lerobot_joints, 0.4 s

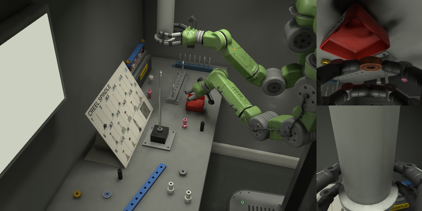R joints -1 -33 79 85 142 58 -89, 630 -260 1177, 96 -27 -9, -27 -96 0, 65, tips 18 -43 146, 18 39 146, -18 48 146, -18 -51 146. L joints -50 5 40 60 156 76 73, 489 -277 844, 45 -47 -76, 72 69 0, 26, tips 18 23 131, 18 -19 131, -18 -8 127, -18 7 127. Torso joints 668. Base. Camera 415 1080 1812, 14 -78 -61, -98 -19 1
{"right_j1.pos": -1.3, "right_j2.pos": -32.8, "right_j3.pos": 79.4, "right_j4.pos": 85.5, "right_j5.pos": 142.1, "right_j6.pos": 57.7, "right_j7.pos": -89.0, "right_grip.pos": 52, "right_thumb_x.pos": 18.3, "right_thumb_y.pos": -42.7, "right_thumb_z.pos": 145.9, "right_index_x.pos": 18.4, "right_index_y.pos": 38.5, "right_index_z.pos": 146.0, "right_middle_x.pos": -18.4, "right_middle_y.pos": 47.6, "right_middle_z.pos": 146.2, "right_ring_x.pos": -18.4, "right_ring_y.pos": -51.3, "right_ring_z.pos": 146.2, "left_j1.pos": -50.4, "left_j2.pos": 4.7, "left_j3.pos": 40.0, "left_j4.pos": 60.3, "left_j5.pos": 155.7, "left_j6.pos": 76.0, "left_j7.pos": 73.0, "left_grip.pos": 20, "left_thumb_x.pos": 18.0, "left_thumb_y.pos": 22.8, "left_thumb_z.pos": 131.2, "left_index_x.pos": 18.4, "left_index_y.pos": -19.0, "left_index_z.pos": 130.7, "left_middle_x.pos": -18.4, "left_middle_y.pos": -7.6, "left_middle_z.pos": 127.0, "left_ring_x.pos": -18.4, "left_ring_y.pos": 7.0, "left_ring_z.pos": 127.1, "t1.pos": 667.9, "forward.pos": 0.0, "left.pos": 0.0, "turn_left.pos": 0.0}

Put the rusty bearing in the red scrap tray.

{"right_j1.pos": -1.4, "right_j2.pos": -32.9, "right_j3.pos": 79.5, "right_j4.pos": 85.6, "right_j5.pos": 142.1, "right_j6.pos": 57.8, "right_j7.pos": -89.0, "right_grip.pos": 40, "right_thumb_x.pos": 18.4, "right_thumb_y.pos": 1.6, "right_thumb_z.pos": 130.5, "right_index_x.pos": 18.4, "right_index_y.pos": -22.3, "right_index_z.pos": 114.2, "right_middle_x.pos": -18.4, "right_middle_y.pos": -17.5, "right_middle_z.pos": 118.4, "right_ring_x.pos": -18.4, "right_ring_y.pos": 16.5, "right_ring_z.pos": 119.5, "left_j1.pos": -52.8, "left_j2.pos": 9.5, "left_j3.pos": 35.7, "left_j4.pos": 55.8, "left_j5.pos": 157.4, "left_j6.pos": 70.7, "left_j7.pos": 74.7, "left_grip.pos": 9, "left_thumb_x.pos": 18.0, "left_thumb_y.pos": 19.4, "left_thumb_z.pos": 129.1, "left_index_x.pos": 19.4, "left_index_y.pos": -13.6, "left_index_z.pos": 128.8, "left_middle_x.pos": -18.4, "left_middle_y.pos": -12.6, "left_middle_z.pos": 129.1, "left_ring_x.pos": -18.4, "left_ring_y.pos": 12.0, "left_ring_z.pos": 129.1, "t1.pos": 668.1, "forward.pos": -0.2, "left.pos": 0.0, "turn_left.pos": 0.0}
